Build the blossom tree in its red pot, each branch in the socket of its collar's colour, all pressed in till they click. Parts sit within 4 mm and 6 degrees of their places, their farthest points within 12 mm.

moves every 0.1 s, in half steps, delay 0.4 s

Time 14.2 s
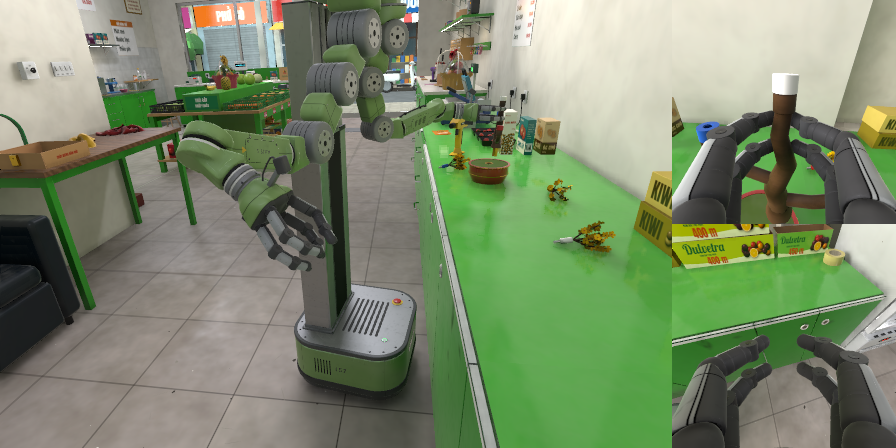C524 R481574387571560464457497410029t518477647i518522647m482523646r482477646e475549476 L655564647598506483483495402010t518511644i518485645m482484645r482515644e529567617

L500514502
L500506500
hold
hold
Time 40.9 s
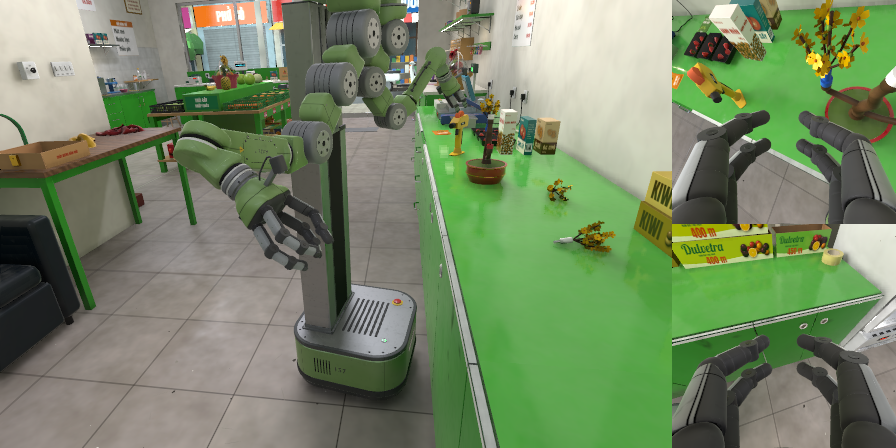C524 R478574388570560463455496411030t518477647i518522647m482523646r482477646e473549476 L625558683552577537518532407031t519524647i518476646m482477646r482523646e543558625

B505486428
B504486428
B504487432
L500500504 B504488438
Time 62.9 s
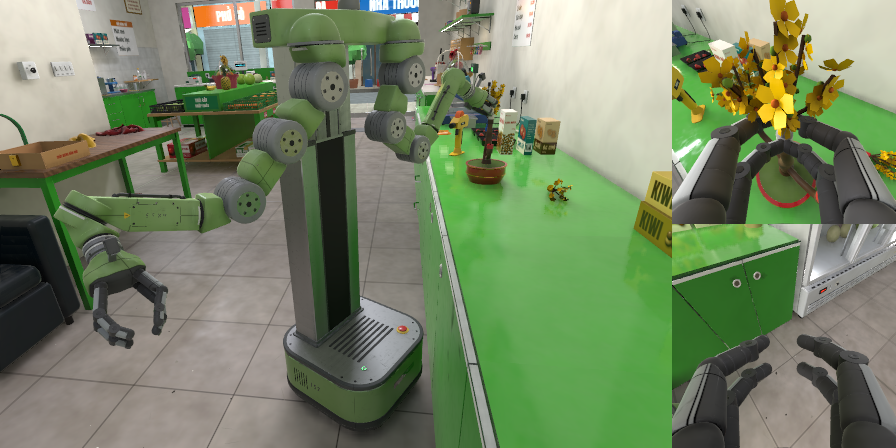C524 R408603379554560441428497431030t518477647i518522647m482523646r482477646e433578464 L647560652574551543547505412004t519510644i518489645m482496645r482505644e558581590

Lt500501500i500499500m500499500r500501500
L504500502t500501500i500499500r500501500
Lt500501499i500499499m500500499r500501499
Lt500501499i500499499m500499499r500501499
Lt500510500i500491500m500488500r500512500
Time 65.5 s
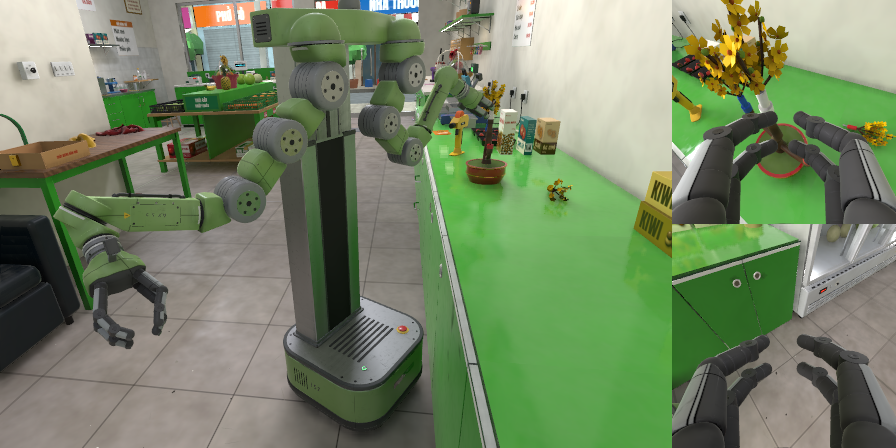C524 R408603379554560441428497431030t518477647i518522647m482523646r482477646e433577464 L638562638575555536535514407019t519519645i518483644m482484644r482515645e550582582

L531540440517542526500e525498507
L534542448517542526500
L537542454515540528500
L540540459515540528500
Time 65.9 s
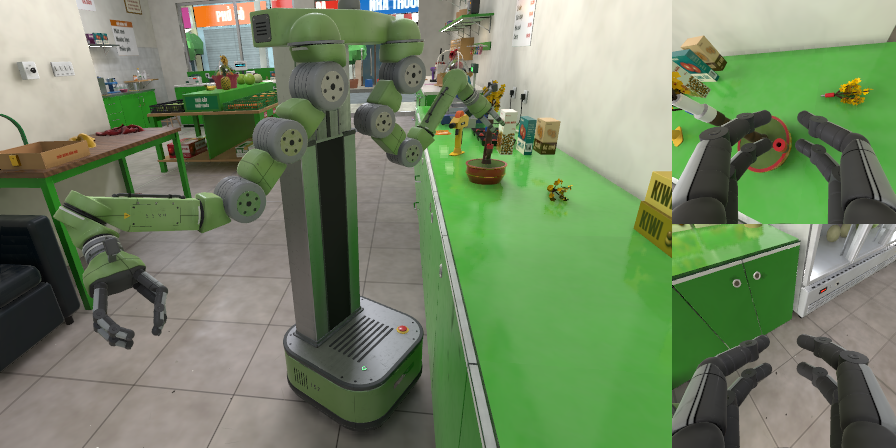C524 R408603379554560441428497431030t518477647i518522647m482523646r482477646e433577464 L642570623572565524506529404028t519522647i518478646m482478646r482522647e550582581

L544540463517540526500
L547540469517540526500
L547540475515540526500
L550540480515540526500
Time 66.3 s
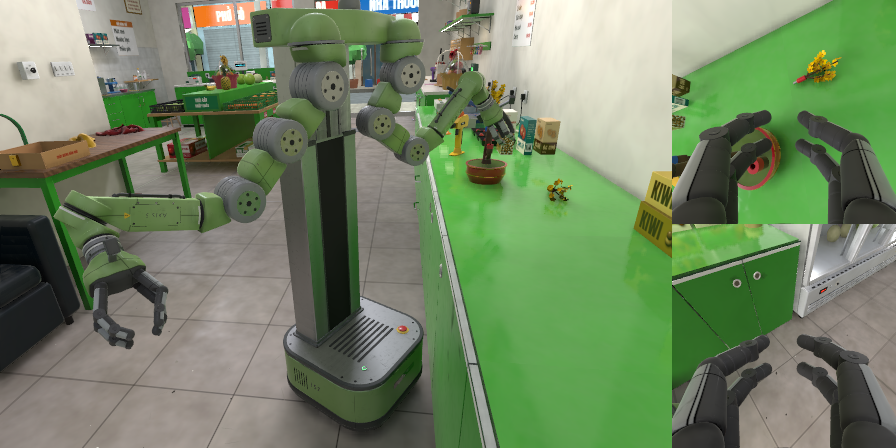C524 R408603379554560441428497431030t518477647i518522647m482523646r482477646e433577464 L650580609561578512466539414028t519522647i518478646m482478646r482522647e556581583

L553540486517540526500
L557540492517540526500
L560542497517540526500
L563542503517540524500
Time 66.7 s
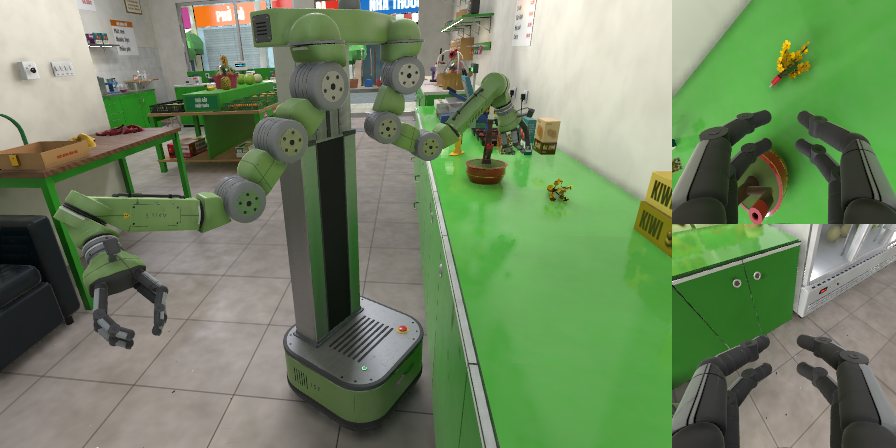C524 R408603379554560441428497431030t518477647i518522647m482523646r482477646e433577464 L659589601546589506434538435028t519522647i518478646m482478646r482522647e569577584

L565542507517540524500
L568540514517540524500
L570540518517538524500
L565536521517534522500
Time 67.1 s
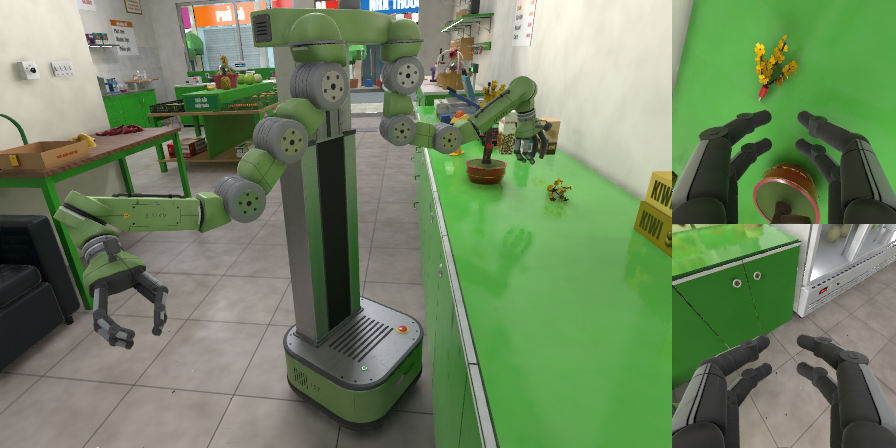C524 R408603379554560441428497431030t518477647i518522647m482523646r482477646e433577464 L671599599528596507411528464028t519522647i518478646m482478646r482522647e586572585

L557532522514530519500
L540522518509522511500
L524512513507514505500
hold
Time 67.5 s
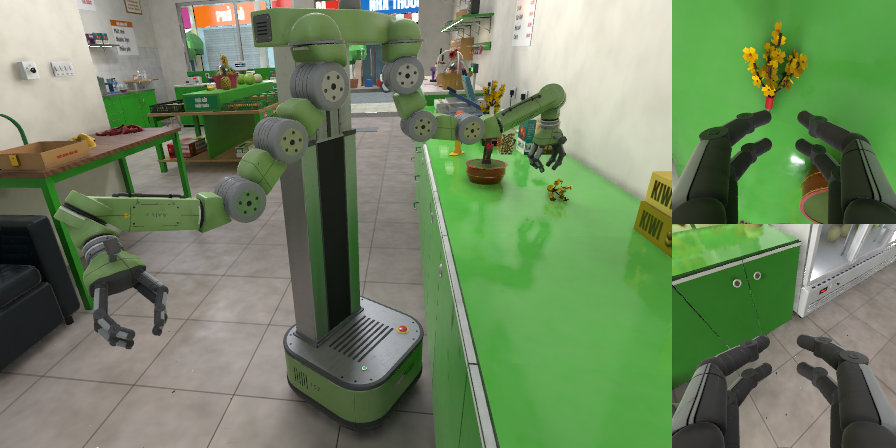C524 R408603379554560441428497431030t518477647i518522647m482523646r482477646e433577464 L686608601511599513401511495028t519522647i518478646m482478646r482522647e605564585

L502500504
hold
hold
hold
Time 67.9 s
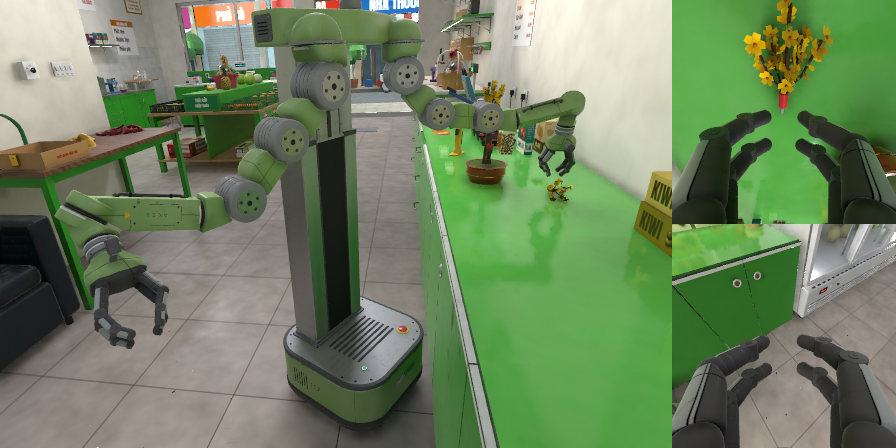C524 R408603379554560441428497431030t518477647i518522647m482523646r482477646e433577464 L695613605502598519401499513028t519522647i518478646m482478646r482522647e617556586

hold
hold
L496498502
hold
hold
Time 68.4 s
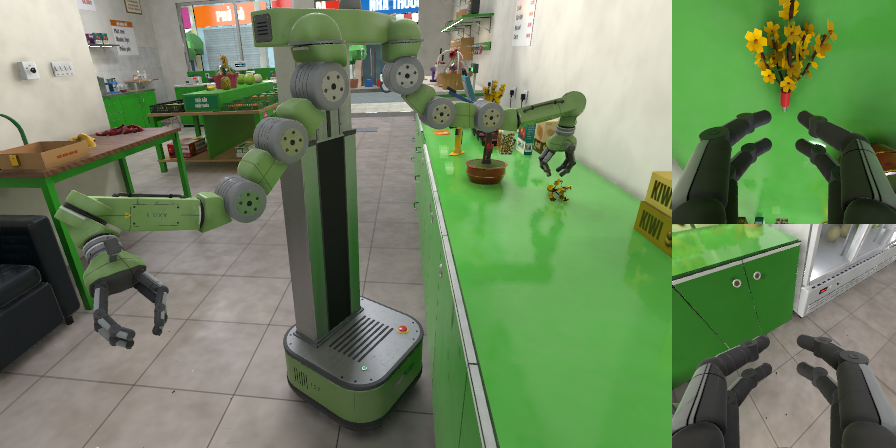C524 R408603379554560441428497431030t518477647i518522647m482523646r482477646e433577464 L695613605503598520401500514028t519522647i518478646m482478646r482522647e617556586

hold
L498506498502502500500
L498514496504502500500
L497524494506502499500
L497532490510502499500
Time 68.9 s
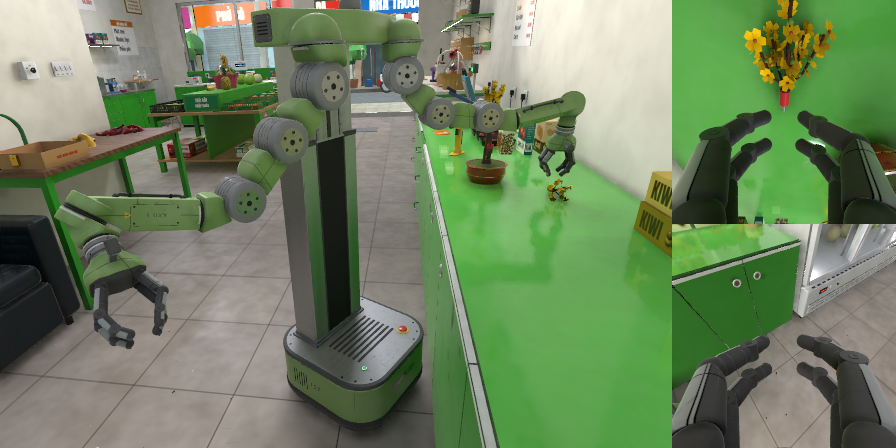C524 R408603379554560441428497431030t518477647i518522647m482523646r482477646e433577464 L695613605503598520401500514028t519522647i518478646m482478646r482522647e617556586

L497538488512502497500
L495540489512502497500
L495534491512500497500
L497524492510500497500t500497500i500502500m500502500r500497500
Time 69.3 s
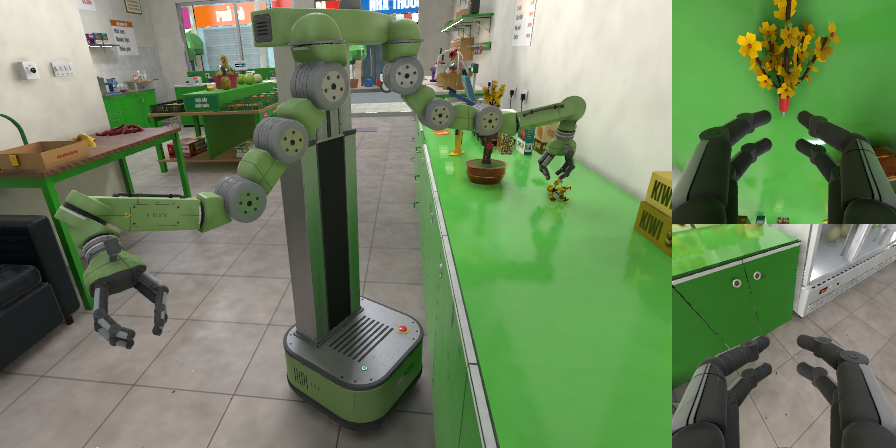C524 R408603379554560441428497431030t518477647i518522647m482523646r482477646e433577464 L695617604503597524401500515028t519522647i518478646m482478646r482522647e616558584

L499518494506500499500t500495500i500505500m500504500r500495500
L500512498504500500500t500495500r500495500
Lt500495500i500505500m500504500r500495500
Lt500495500i500505500m500504500r500495500
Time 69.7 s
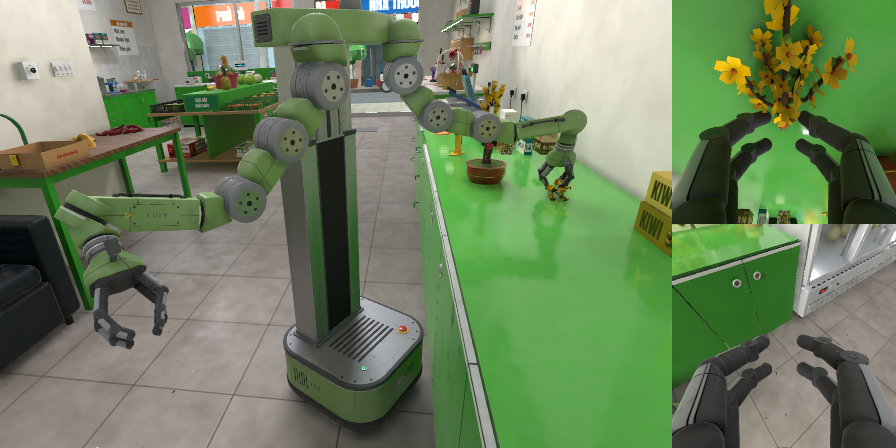C524 R408603379554560441428497431030t518477647i518522647m482523646r482477646e433577464 L694625601505595532401500516028t519522647i518478646m482478646r482522647e614564581

Lt500495500i500505500m500504500r500495500
Lt500495500i500505500m500504500r500495500
Lt500499500i500499500m500504500r500495500
Lm500504501r500495500
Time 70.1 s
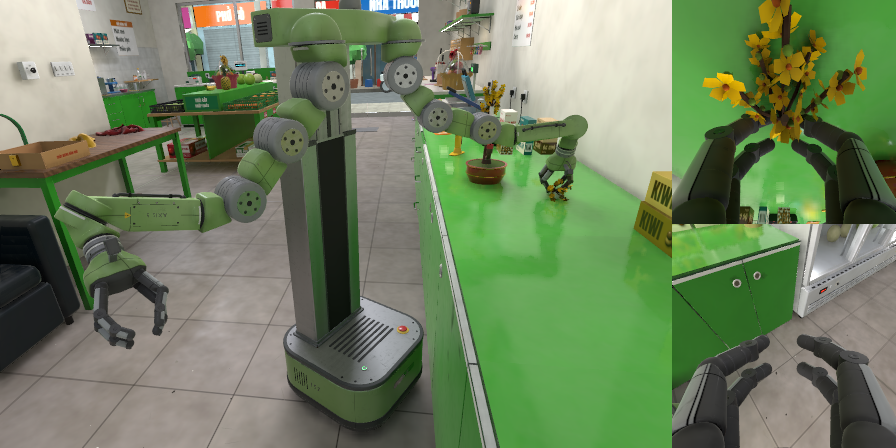C524 R408603379554560441428497431030t518477647i518522647m482523646r482477646e433577464 L694627601506594535401500516017t519516647i518483646m482482646r482516647e614565579

Li500500499m500504500r500495500
Lm500505500r500495500
Lm500506500r500495500
Lm500505500r500497500
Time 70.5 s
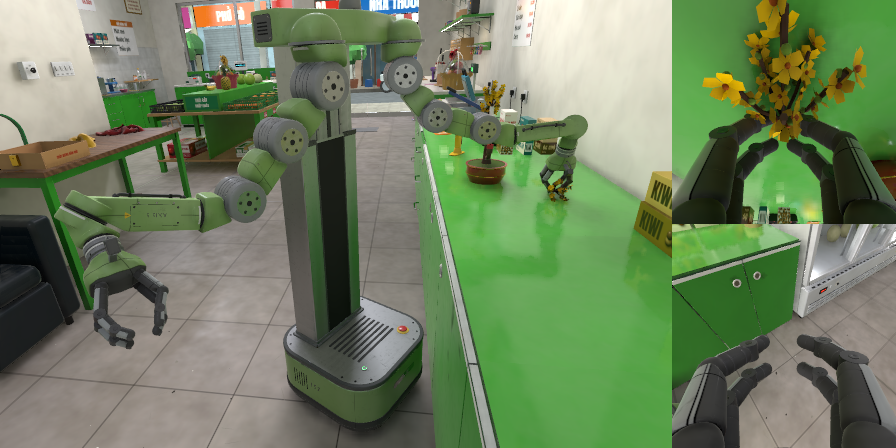C524 R408603379554560441428497431030t518477647i518522647m482523646r482477646e433577464 L694627601506594535401500516012t519513647i518485647m482486646r482511647e613565579

Lt500498499i500501500m500501499r500498499
Lt500480490i500526487m500525484r500474483
L498494502t499468480i500543471m500541467r500458465
L498486502t499474485i500537477m500536475r500464473
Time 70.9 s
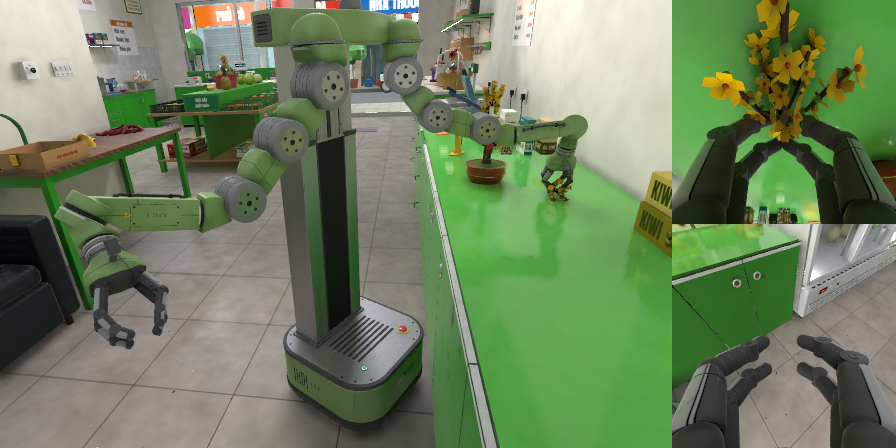C524 R408603379554560441428497431030t518477647i518522647m482523646r482477646e433577464 L694627601506594535401500516013t519513647i518484646m482491647r482506647e613565579

L500472502m500535476
L500462500t500473483i500540473m500539470r500460468e500494500
L498458500t500471480i500542469m500542466r500458464e500494500
L500458502e502490500
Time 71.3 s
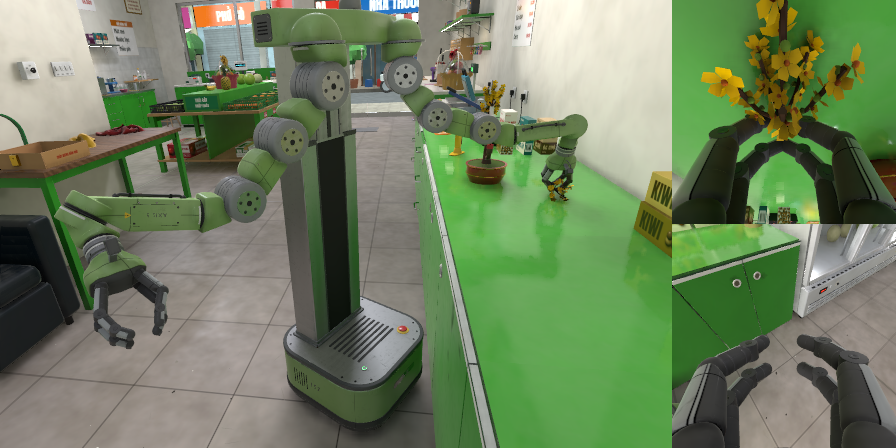C524 R408603379554560441428497431030t518477647i518522647m482523646r482477646e433577464 L694626601506594535401500516005t518508645i518488645m482494645r482503645e613565579

L500468502t500471481r500458465e502490500
L500480502e504494500
hold
hold
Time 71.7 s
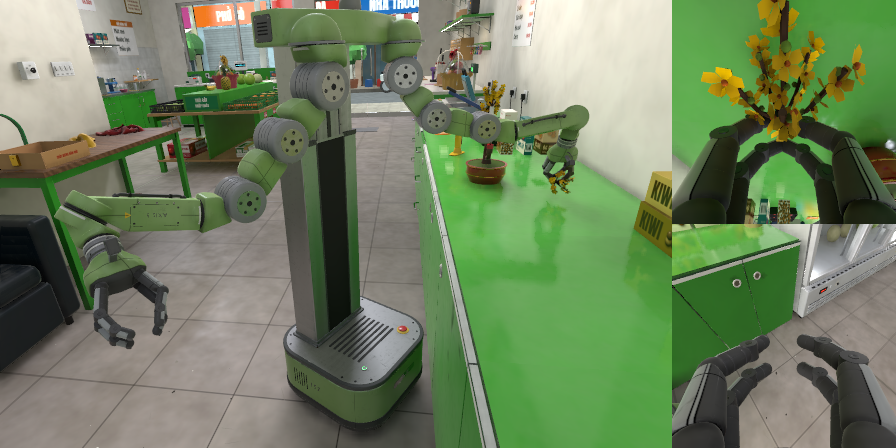C524 R408603379554560441428497431030t518477647i518522647m482523646r482477646e433577464 L694618601506594535401500516004t518508645i518488645m482494645r482503645e613564579

hold
L496492498498496498500
L489482493493490493500
L480470486487482487500
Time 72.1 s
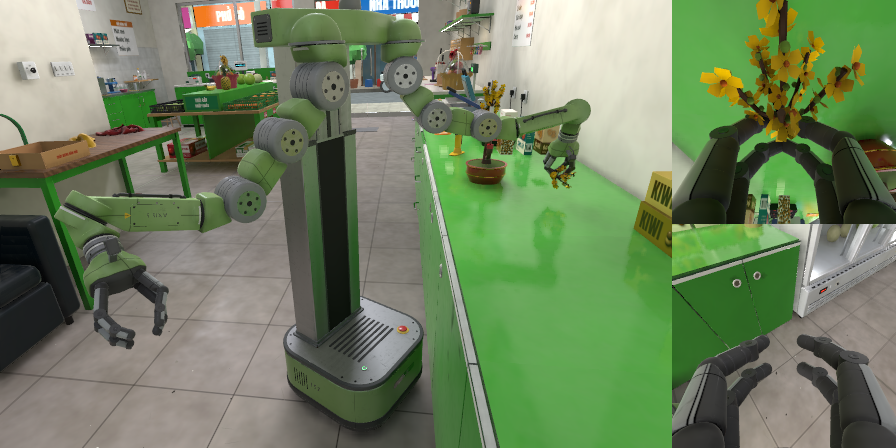C524 R408603379554560441428497431030t518477647i518522647m482523646r482477646e433577464 L694614601506594535401500516004t518508644i518488645m482494645r482503645e614563579

L474458483482474482500t500470480i500545466m500544463r500457461
L468450482477468478500t500466476i500548459m500547456r500453454
L462446484473464475500t500463471i500551452m500550449r500451447
L460444488473460475500t500462469i500552449m500551446r500450444
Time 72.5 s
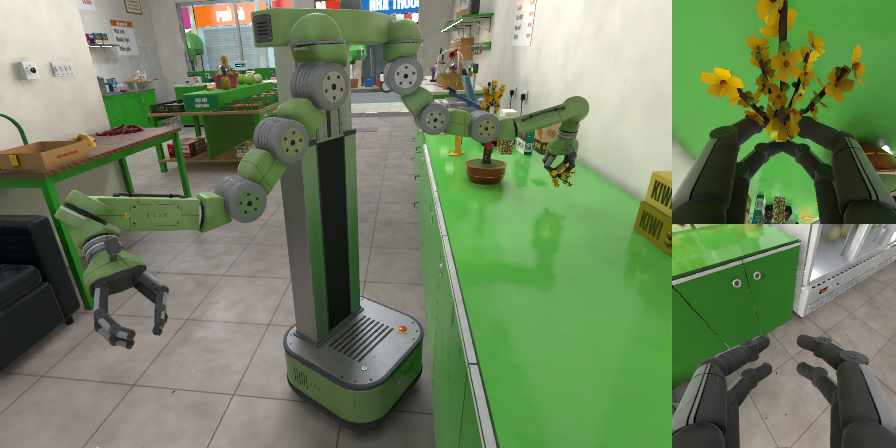C524 R408603379553560441428497431030t518477647i518522647m482523646r482477646e433577464 L693612599508595532401504511004t518508644i518488645m482494645r482503645e612563579

L459446493473460475500
L458450499471460473500
L454454505471460473500
L453458513473462475500
